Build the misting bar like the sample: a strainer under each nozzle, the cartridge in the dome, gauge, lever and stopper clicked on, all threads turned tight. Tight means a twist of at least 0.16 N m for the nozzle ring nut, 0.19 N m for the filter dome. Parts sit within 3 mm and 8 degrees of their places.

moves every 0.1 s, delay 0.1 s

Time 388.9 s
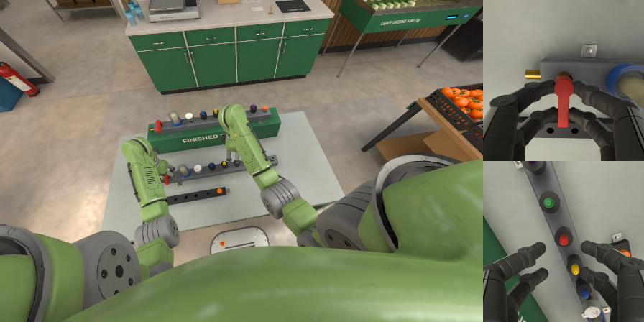C563 R489667344500600500486500401040t518472646i518528647m482528647r482472647e528625280 L405687322500600500598500519016t518516646i518484646m482487645r482512645e438630253 E490562

Lt500501500i500499500m500499500r500501500
Lt500502500i500498500m500498500r500502500
Lt500502500i500498500m500498500r500502500
Lt500503500i500497500m500497500r500503500
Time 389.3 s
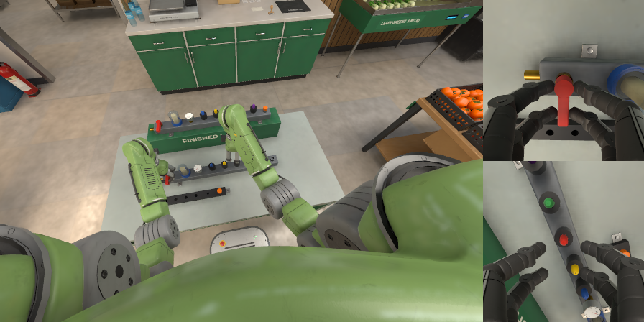C562 R489667344500600500486500401040t518472646i518528647m482528647r482472647e528625280 L405687322500600500598500519021t518519646i518481646m482485645r482515645e438631253 E490562

Li500498500
Lm500496500r500504500
Li500499500m500496501r500504501
L500493499i500499500m500496501r500504501
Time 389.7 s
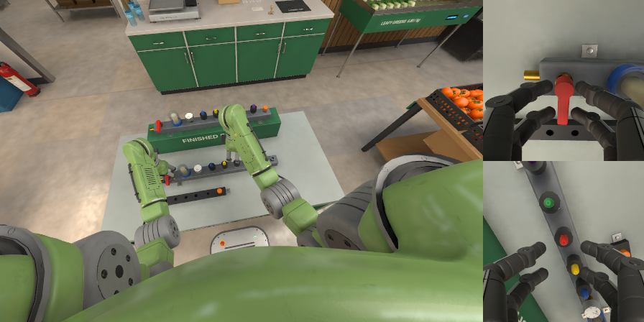C563 R489667344500600500486500401040t518472646i518528647m482528647r482472647e528625280 L405688322500600500598500519026t518521646i518479646m482481646r482519645e438631253 E490562

L500484500t500499500i500501500m500499501r500501501
L500484505t500495500i500504500m500504500r500497500
L499491511m500504500r500496500
L498495515t500495500i500504500m500505500r500496500
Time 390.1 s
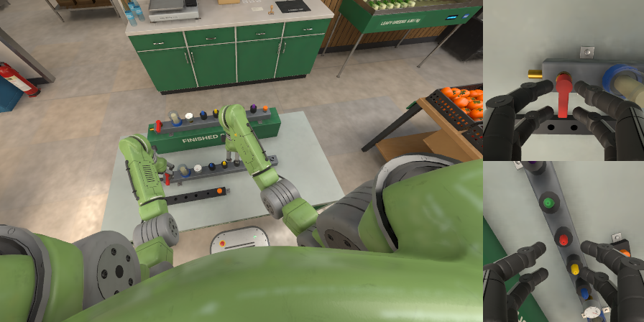C562 R489667344500600500486500401040t518472646i518528647m482528647r482472647e528625280 L404682325500600500598500519020t518518646i518482646m482482646r482518646e437629255 E490562

L498497515t500495500i500504500m500504500r500496500
L498499512t500495500i500504500m500504500r500496500
L499500509t500495500i500504500m500505500r500496500
L500500505t500495500i500505500m500504500r500496500
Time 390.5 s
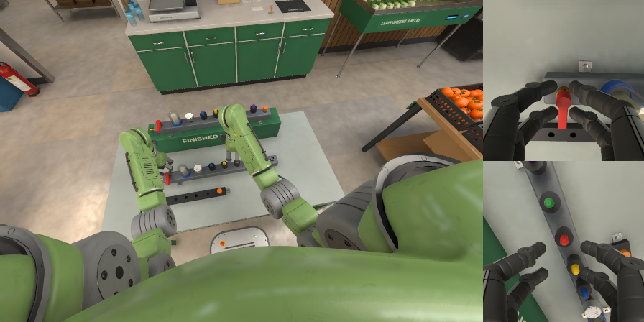C563 R490667344500600500486500401040t518472646i518528647m482528647r482472647e528625279 L403682330500600499598500519010t518512646i518486646m482487646r482514646e435627260 E490562

L500500501t500495500i500505500m500504500r500496500
L501501499t500495500i500505500m500505500r500496500
L501502499t500495500i500505500r500496500
L500503499t500497500i500505500m500505500r500496500
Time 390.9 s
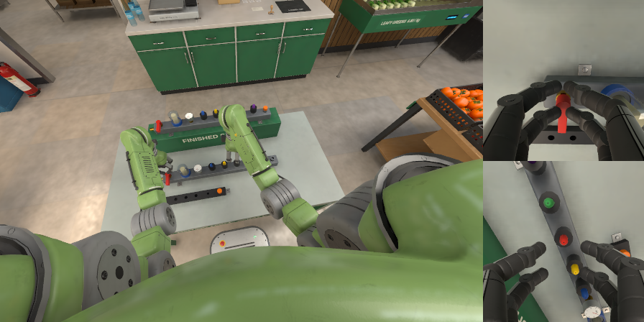C562 R489667344500600500486500401040t518472646i518528647m482528647r482472647e528625279 L403683331500600500598500519000t518506647i518491647m482491647r482510646e435627261 E490562

L500503499i500505500m500504500r500496500
L501502499r500496500
Lt500496498i500506497m500504498r500496498
Lt500495498i500506497m500505498r500495498
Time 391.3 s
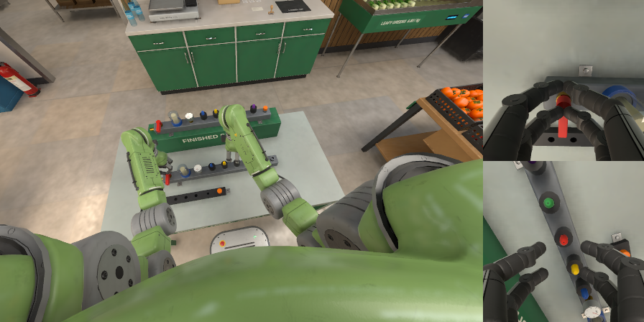C562 R489667344500600500486500401040t518472646i518528647m482528647r482472647e528625280 L403684331500600500598500519000t518506647i518493647m482494647r482507646e435628261 E490562

Li500506497
Lt500495498m500505498
L501503499
L501506499
L501510498t500496498
L501513498
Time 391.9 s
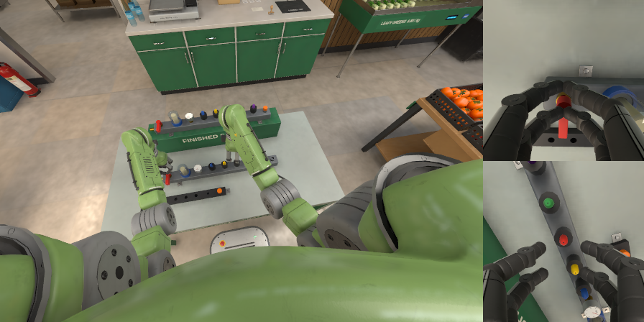C562 R489667344500600500486500401040t518472646i518528647m482528647r482472647e528625280 L403684331500600500598500519000t518505647i518493647m482494646r482507646e435628262 E490562

L501516498i500505498
L501517499r500496499
L501518499t500497498
L501517498
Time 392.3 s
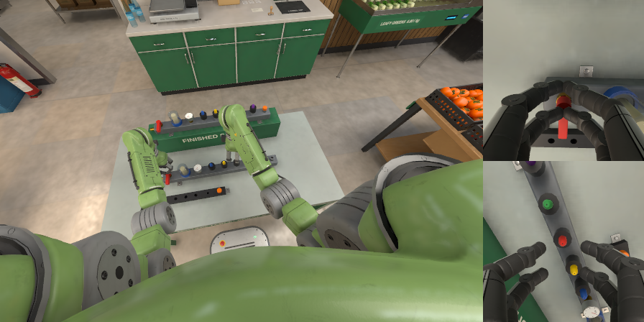C562 R489667345500600501486501401040t518472646i518528647m482528647r482472647e527625281 L402685333499600500598501519000t518505647i518493647m482494645r482507645e433628264 E490562

L501513498
L501508498
L501503498
L501497498i500504498
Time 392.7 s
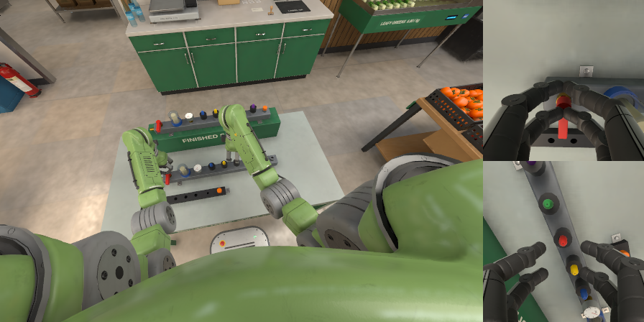C562 R489667344500600501486500401040t518472646i518528647m482528647r482472647e527625281 L402684332500600499598500519000t518505646i518493647m482494645r482507645e434628263 E490562

L501493498
R501499498 L501491499
L501492498
L502496498i500504498
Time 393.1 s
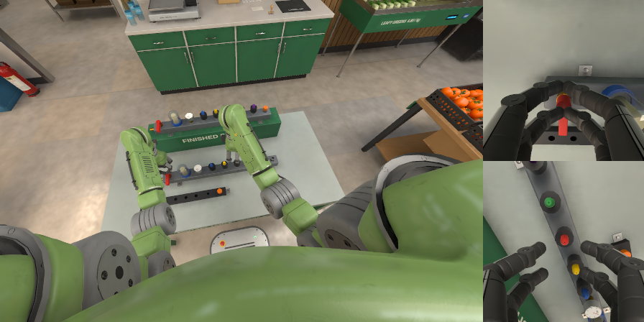C563 R490667344500600500486500401040t518472646i518528647m482528647r482472647e528625279 L403682331500600500598500519000t518505646i518493647m482495646r482507646e435627261 E490562

hold
Lt500497498m500504498
hold
hold
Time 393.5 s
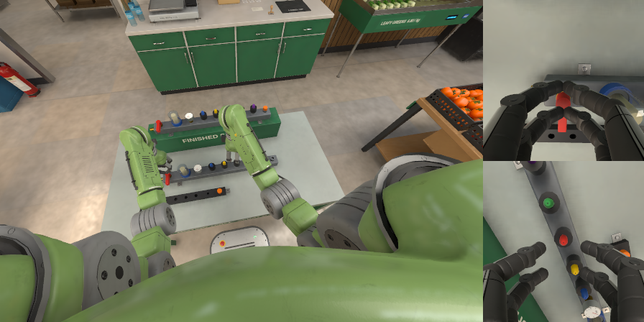C562 R489667344500600500486500401040t518472646i518528647m482528647r482472647e528625280 L403682331500600500598500519000t518505646i518493646m482495646r482507646e435627261 E490562

R495499491500503500500i500499500m500499500r500501500 L500490499500492500500t500498499r500496498
R488499481500507500500t500505499i500492498m500492498r500508498 L498479497500484500500
R479500469500511500500t500502500i500498500m500498500r500502500 L490468492500477500500
R473500460500514500500t500505499i500493498m500493498r500508498 L481464486500472500500
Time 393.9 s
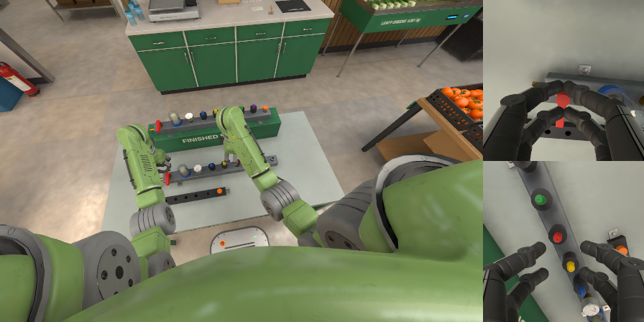C563 R486667338500600500479500402035t518474646i518525646m482524646r482475646e527626275 L402676330500600500594500535000t518506646i518493646m482494646r482507646e434625261 E490562

R470502456500515500500t500499501i500502501m500502501r500498501 L470472479500470500500
R469506457499515500500 L462484474499469500500
R472518461499514500500 L460493474499470500500
R477528467499514501500 L464498477500473501500
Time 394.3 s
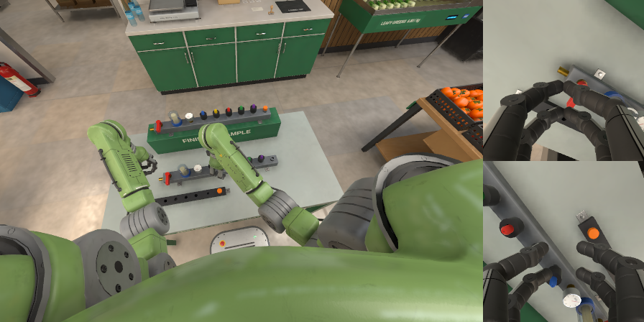C562 R474668322501600501460501408034t518475647i518524646m482524646r482476646e526629270 L390666322500600500573500569000t518506646i518493646m482495646r482507646e431622260 E490562

R486532479500514501500m500501500 L473502482500482501500
R493531489500513501500 L482505487499491500500r500497499
R498524495500509501500 L492503493
R500515498500505501500 L499500498500499501500
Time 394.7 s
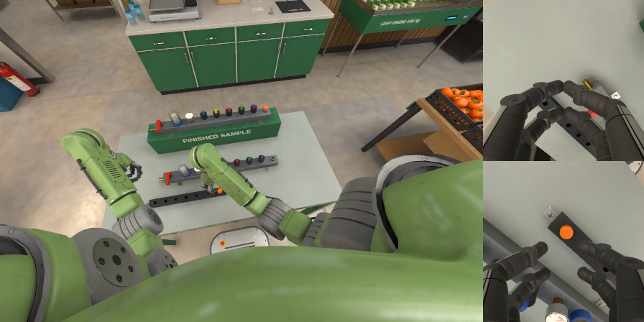C562 R467681312501600500442501418036t518474647i518526647m482526647r482475647e527636266 L378667314501600500550500587000t518506646i518493646m482495646r482507646e427623258 E490562

R502507498
R502502499 Lm500503499
hold
hold
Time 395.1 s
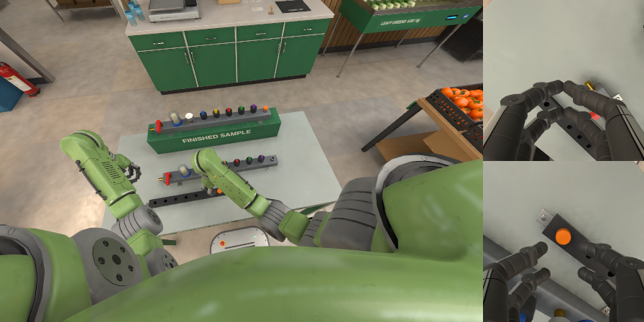C562 R467686312500600500439500421036t518474647i518526647m482526647r482475647e527638265 L377667314500600500549500587000t518506646i518493646m482494646r482507646e426623258 E490562

R501508499 Li500503498
R501516499
R501517500
R501516500500500500500
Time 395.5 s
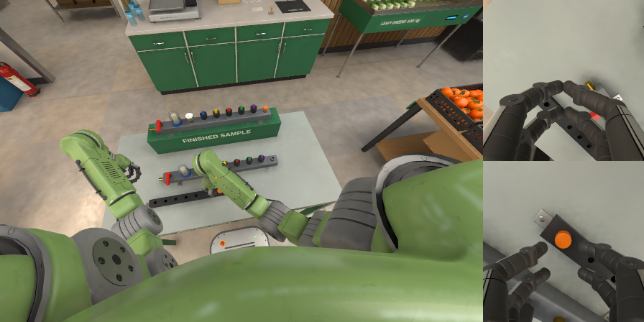C562 R467691312500600500439500421036t518474647i518526647m482526647r482475647e527639265 L377667314500600500549500587000t518506646i518493646m482494646r482507646e427623258 E490562

R501514499
R501510499t500503500i500497500m500497500r500503500
R501506499t500506500i500495500m500495500r500505500
R501503499i500495500r500505500 Lm500504498
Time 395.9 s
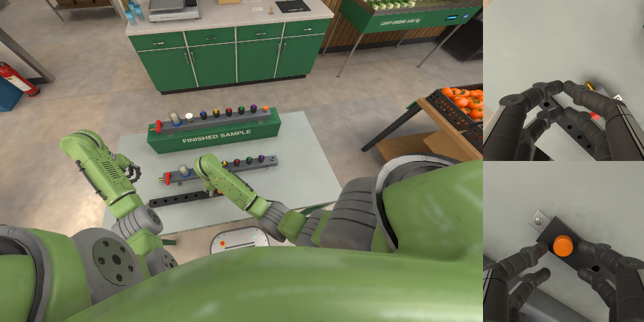C562 R467696312500600500439500421031t518477647i518524647m482524647r482477647e528640265 L377667314500600500549500587000t518506646i518493646m482494646r482507646e427623258 E490562

Rt500506500i500495500m500495500r500505500
Rt500505500i500495500m500495500r500505500
Rt500502499i500497499m500497499r500503499
R501500500t500506497i500491497m500492497r500508497
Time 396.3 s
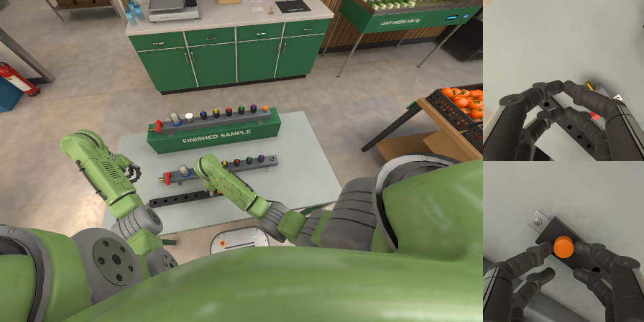C562 R467697312500600500439500421021t518482647i518519647m482518646r482482647e528640265 L377667314500600500549500587000t518506646i518493646m482495646r482507646e427623258 E490562

R501499500t500510496i500486495m500487495r500513495
R501494499t500512496i500484494m500486495r500515495
R501489499i500484494
R501483499t500511496i500483494m500494498
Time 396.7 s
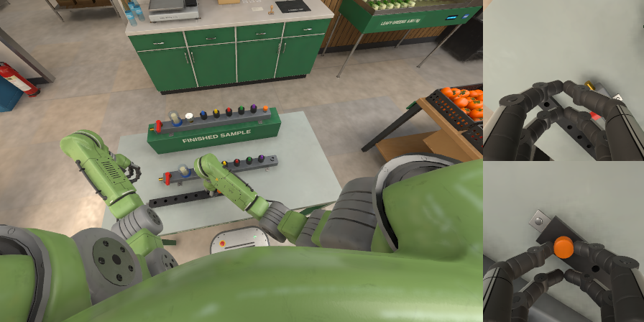C562 R467695311500600500439500421018t518484646i518518646m482507642r482494642e528640265 L377667314500600500549500587000t518506646i518493646m482495646r482507646e427623258 E490562

R502478500500501500500t500510497i500485495m500497499r500502499
R506471502500505500500t500508497i500488496m500499500r500499500
R512466506500510500500t500507498i500490497m500502501r500498501
R522466512500514500500t500505499i500492498m500504502r500496502
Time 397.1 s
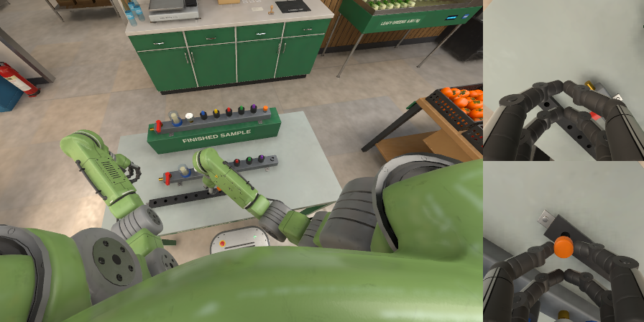C562 R468684313500600500435500424018t518484646i518518646m482507643r482493643e528638265 L377667314500600500549500587000t518506646i518493646m482495646r482507646e427623258 E490562

R533470518499518499500t500504499i500494498m500505502r500496502 Lm500503499
R540477523499520499500t500503499i500495499m500505502r500495502
R544485525500520500500i500496499m500505502r500495502
R545491526500520500500t500502499i500497499m500504501r500496501 Lm500503498
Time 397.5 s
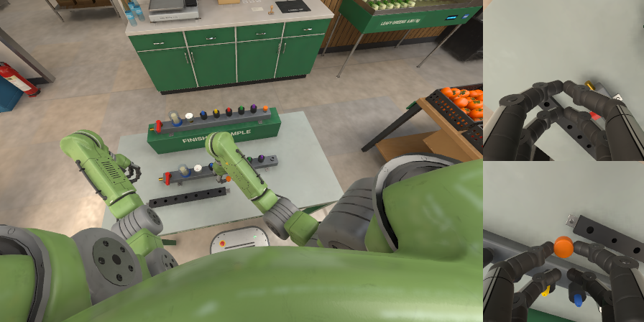C562 R482673321500600500417499444020t518483647i518518647m482512645r482489645e531635267 L377667314500600500549500587000t518506646i518493646m482494646r482507646e426623258 E490562

R546494526500520499500m500503501r500497501
R546497526500520499500i500497499m500502500r500498500
R546499526500520499500t500504499i500495499m500499500r500501500
R545499526500520499500t500506498i500492497m500496498r500504498
